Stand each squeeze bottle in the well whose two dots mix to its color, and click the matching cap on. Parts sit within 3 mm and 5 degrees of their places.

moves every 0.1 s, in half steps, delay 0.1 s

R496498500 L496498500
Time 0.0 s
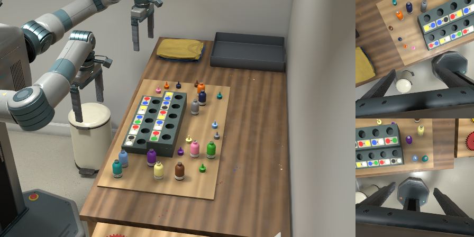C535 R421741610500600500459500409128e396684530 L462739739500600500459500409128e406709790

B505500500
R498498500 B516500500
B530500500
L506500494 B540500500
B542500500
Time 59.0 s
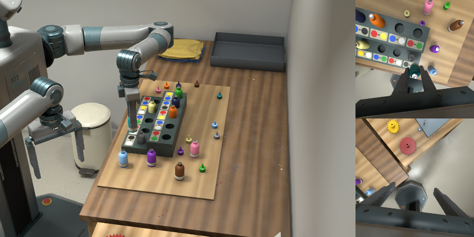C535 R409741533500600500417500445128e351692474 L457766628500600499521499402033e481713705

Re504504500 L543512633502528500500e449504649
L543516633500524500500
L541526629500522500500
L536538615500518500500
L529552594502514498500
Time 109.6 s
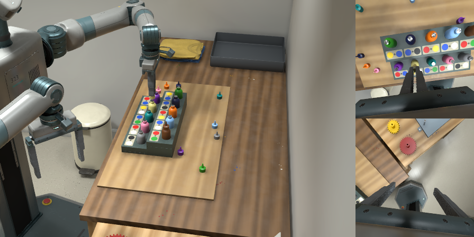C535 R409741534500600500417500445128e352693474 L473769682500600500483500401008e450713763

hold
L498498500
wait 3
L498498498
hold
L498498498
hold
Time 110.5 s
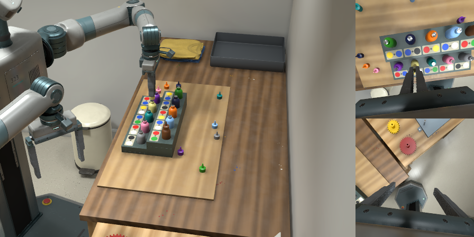C535 R409741534500600500417500445128e352693474 L473770682500600500483500401008e450713763

hold
L498506500
L498516500
L498526500
L498530500
L498528500
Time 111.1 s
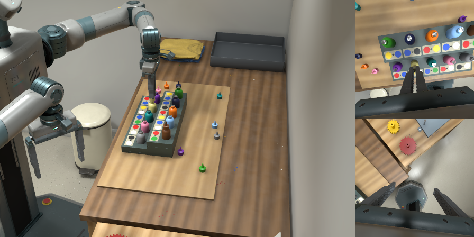C535 R409741534500600500417500445128e352693474 L473772682500600500483500401008e451714763

L498524500e500502500
L498522500
L498522500
hold
hold
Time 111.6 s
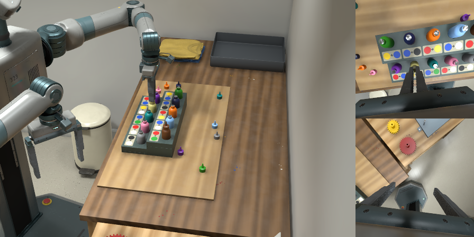C535 R409741533500600500417500445128e352693474 L473775682501600500483500401008e450714763

hold
L498510500
L498500502500500500514
L498498502
hold
hold
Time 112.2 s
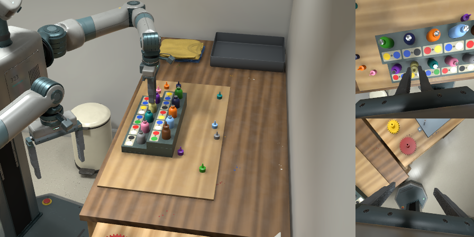C535 R409741533500600500417500445128e352693474 L473776682500600500483500401022e450714763

L496492500
L496484498
L498470500
L503454512
L508446533
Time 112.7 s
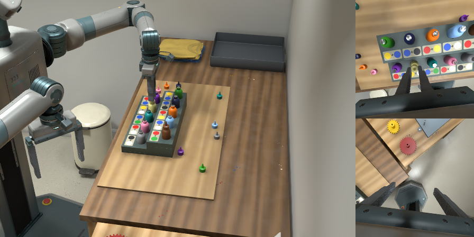C535 R409741534500600500417500445128e352693474 L472773682500600500483500401022e450714763

L513462567
L521490600500500500503
L525518622
L531536633500500500504
L530546637
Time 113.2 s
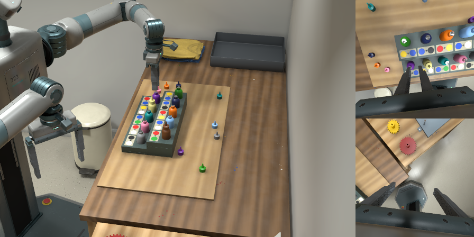C535 R409741534500600500417500445128e352693474 L477770700500600500483500401028e436711775

L530548637
L530550639
L530548637
L529546630
L526542618e452496523
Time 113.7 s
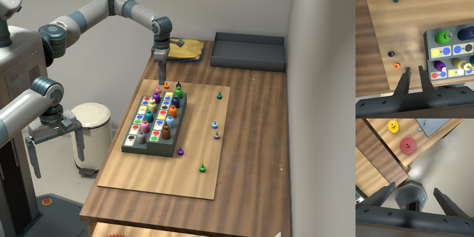C535 R409741534500600500417500445128e352693474 L483780725500600499483499401028e422709783

L519532594e467498516
L513522567e481504511
L507510537
hold
hold
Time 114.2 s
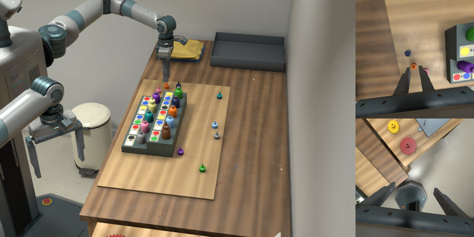C535 R409741534500600500417500445128e352693474 L487785741500600499483499401028e415709786

hold
hold
L498504500
L498512500
L498528500
L498538498
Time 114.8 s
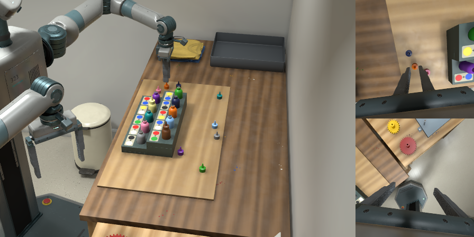C535 R409741534500600500417500445128e352693474 L487787741500600500483500401028e415709786

L498538498
L498530498
hold
hold
hold
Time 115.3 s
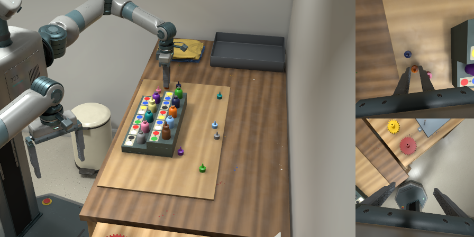C535 R409741534500600500417500445128e352693474 L487793741500600500483500401028e416709786

L498498500500500500480
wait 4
L498498500500500500497
hold
hold
L498486498
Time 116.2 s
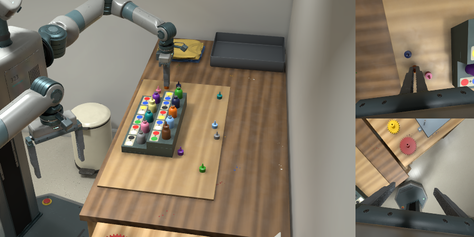C535 R409741534500600500417500445128e352693474 L487793741500600500483500401009e416709786

L498470494
L499440480
L501416462
L503404434
L507404408
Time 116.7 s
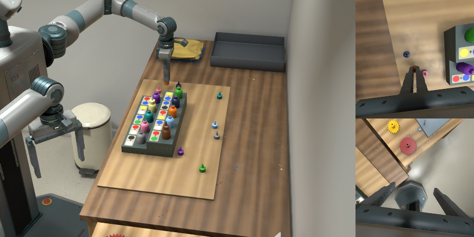C535 R409741534500600500417500445128e352693474 L487784738500600500483500401009e416709786

L508414388
L509426374
L509438368
L510448362
Re502502500 L510456358e608502426
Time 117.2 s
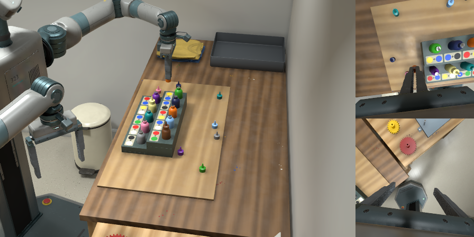C535 R409741534500600500417500445128e352693474 L490769715500600500483500401009e430710779

L510462356
L510466356
L510466356
L508468358
L508468358
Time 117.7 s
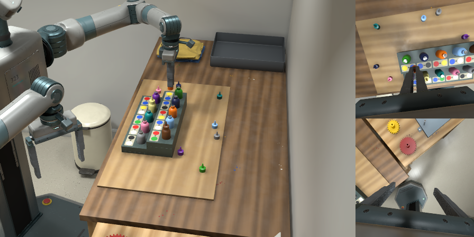C535 R409741534500600500417500445128e352693474 L492762686500600500483500401009e452711762

L508476364
Re502502500 L509486376e572492397
L507504408
L502516444
L500518474
